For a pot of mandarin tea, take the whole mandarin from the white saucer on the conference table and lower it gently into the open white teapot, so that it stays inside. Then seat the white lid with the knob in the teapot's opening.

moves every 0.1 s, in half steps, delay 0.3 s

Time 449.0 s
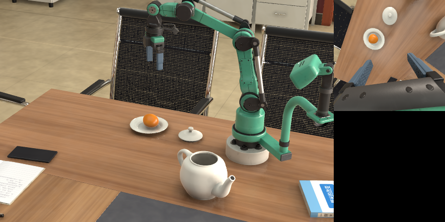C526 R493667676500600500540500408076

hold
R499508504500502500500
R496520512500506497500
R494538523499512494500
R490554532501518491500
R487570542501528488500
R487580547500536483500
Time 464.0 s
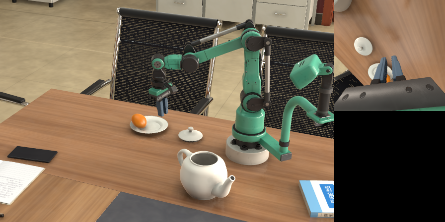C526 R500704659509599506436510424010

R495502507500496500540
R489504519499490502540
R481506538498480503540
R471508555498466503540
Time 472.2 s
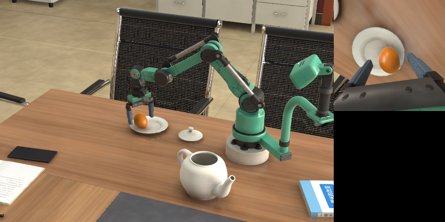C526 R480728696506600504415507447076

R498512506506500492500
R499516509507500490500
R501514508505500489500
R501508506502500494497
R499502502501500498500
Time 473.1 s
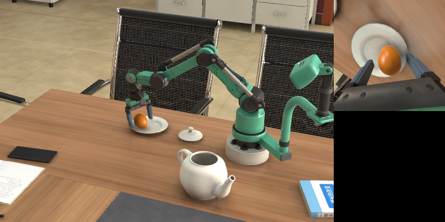C526 R480731697513599508416515447070

R500500500500500500497
hold
R500500500500500500497
hold
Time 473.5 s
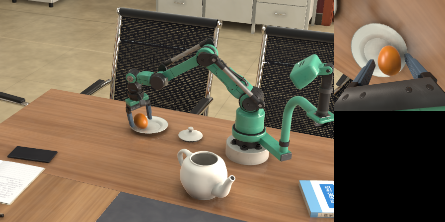C526 R480731697513599508416515447064

R500500500500500500497
hold
R500500500500500500497
hold
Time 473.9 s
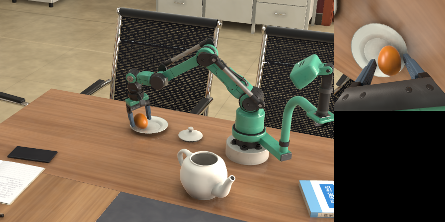C526 R480731697513599508416515447058

R500500500500500500497
hold
R500500500500500500497
hold
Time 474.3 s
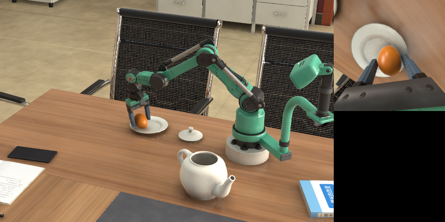C526 R480731697513599508416515447052

R500500500500500500497
hold
hold
hold
hold
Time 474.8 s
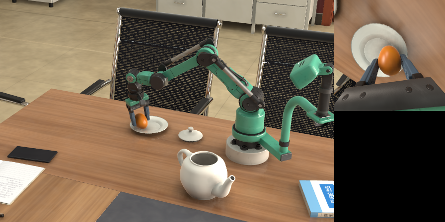C526 R480731697513599508416515447045

R500484500
R502466497
R511450478500494500500
R522440455500488500500
R535438434497478500500
R544444421497468500500
R548448411496460499500
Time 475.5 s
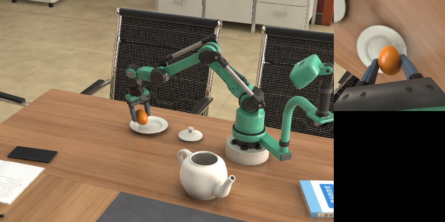C526 R481723694513599508418515445045

R546454410496456499500
R548456404494450501500
R548460404494446501500
R550464405493444500500
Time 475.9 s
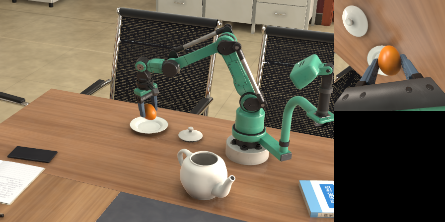C526 R490712678511599509433514427045

R549466403493440500500
R550468401493440500500
R550470401493440500500
R550472401493440500500
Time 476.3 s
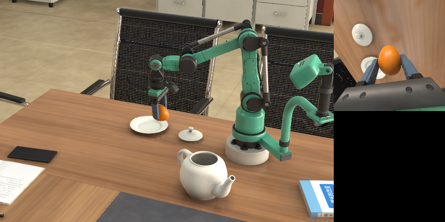C526 R499705660507599509461511409045

R550474401494442501500
R550476401494444501500
R550480398493444500500
R551484397493448500500
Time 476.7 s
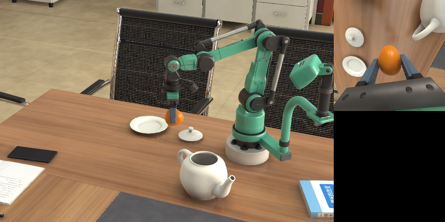C526 R511698637503600506509506401045

R553490398494452501500
R550498401496458499500
R547508406496462499500
R535522427496472499500
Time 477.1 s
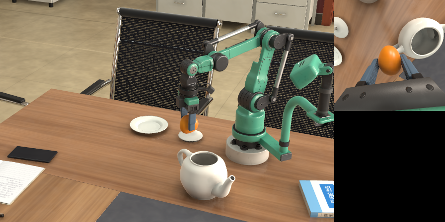C526 R522694617501600503545502411045

R522532452497482500500
R511526474497490500500
R504512491
R500504497
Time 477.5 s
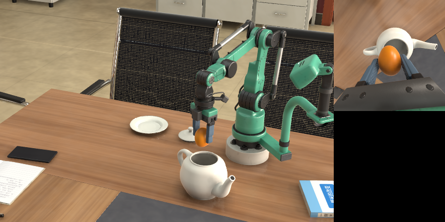C526 R531697600500600501565500424045

hold
hold
R500500500
hold
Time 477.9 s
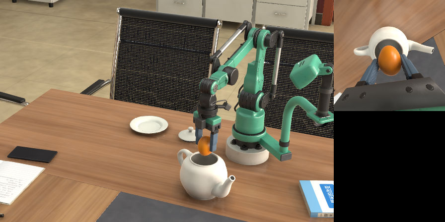C526 R531700598500600500568500426045

hold
R497512500
R494526501
R496534502
R499536502
R500538500
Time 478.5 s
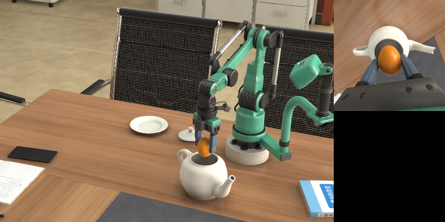C526 R531702598500600500567500426045

R500538500
R500536500
R500534500
R500534500
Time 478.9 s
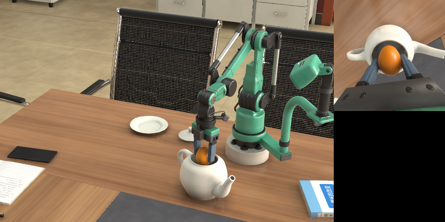C526 R531710598500600500567500426045

R500532500
R500532500
R500534500
R500532500
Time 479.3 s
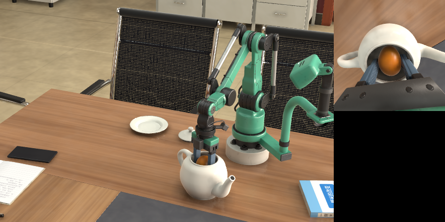C526 R531717598500600500567500426045

R500528500
R500520500
R501512498
R501506498
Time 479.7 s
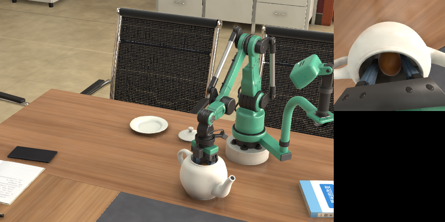C526 R531724598500600500567500426045

hold
hold
hold
R499500502500500500503
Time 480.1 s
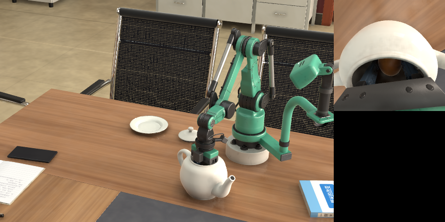C526 R531726598500600500567500426045

hold
hold
hold
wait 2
R500486500
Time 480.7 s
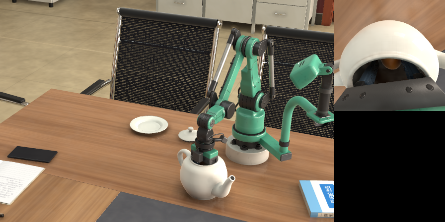C526 R531726598500600500567500426048

R500470500500500500497
R500452500
R500438500
R500428500500500500497
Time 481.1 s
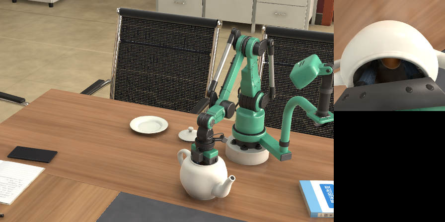C526 R531725598500600500567500426048

R498428503
R479436527500506500500
R455452554500514500500
R442470579500522500500
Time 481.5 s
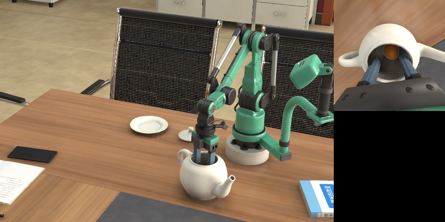C526 R531711598500600500567500426042

R443482592500528500500
R451490600502534501500
R459494606502540501500
R470500611500544500500
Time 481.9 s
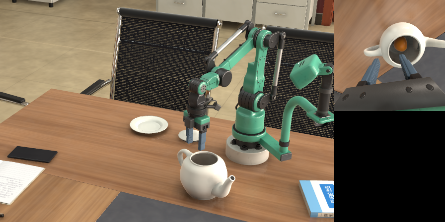C526 R522702610500600499559499419042

R482506612500544500500
R495510614503546500500
R504514616503546500500
R514520615502548501500
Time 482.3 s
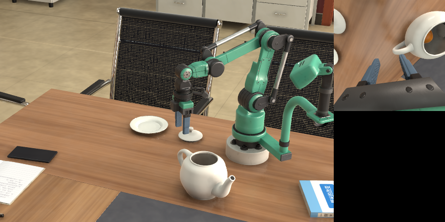C526 R514701632500600499533499406042

R520524610502546501500
R527532607501544498500
R532538601501540498500
R535550593502536501500
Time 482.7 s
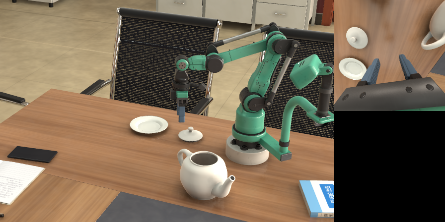C526 R516704656500600499500499400042

R532558579502530501500
R524560556501522498500
R514554532501514498500
R508536513502508501500
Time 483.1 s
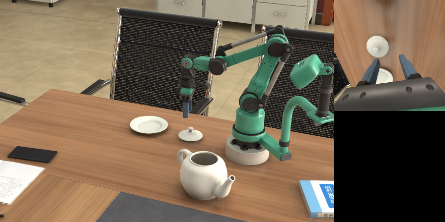C526 R521711674500600499475499403042

R504518505
hold
hold
hold
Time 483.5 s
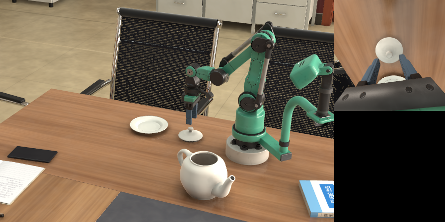C526 R525722682500600500464500407042

R498512499501500498492
R496526499
R497532500
R497528500
R500526500
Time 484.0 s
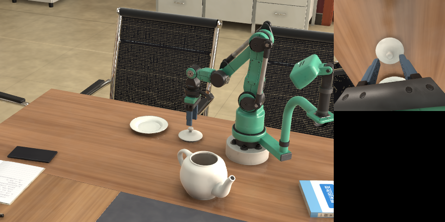C526 R525724682500600500464500407042

R500522500
R500512500
R500504500
hold
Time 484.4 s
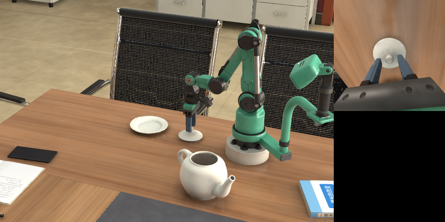C526 R525730682500600500463501407034

R500500500498500499482
hold
hold
hold
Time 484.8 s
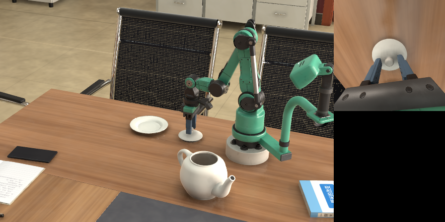C526 R525731682500600500463501407034

hold
hold
R500500500502500501496
hold
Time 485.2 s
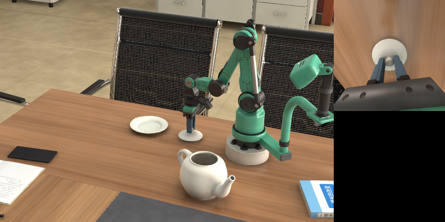C526 R525731682501600500463500407019

hold
R500486500
R498468496
R492446487500496500500
R487432474500490500500
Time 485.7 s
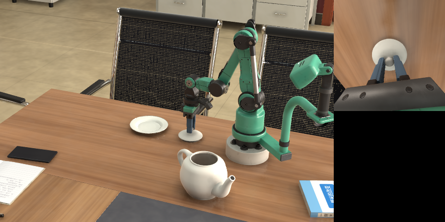C526 R524730682500600500463500407019

R480426452499480502500
R474428433499472502500
R469434419498464499500
R469442412498460499500
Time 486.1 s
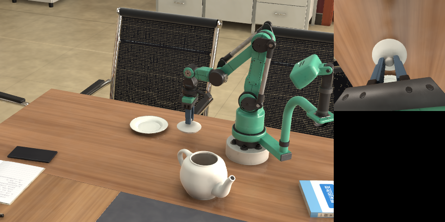C526 R522717677500600500470500404019

R474450408500458500500
R478452403499454502500
R484458401499452502500
R490462400498450499500
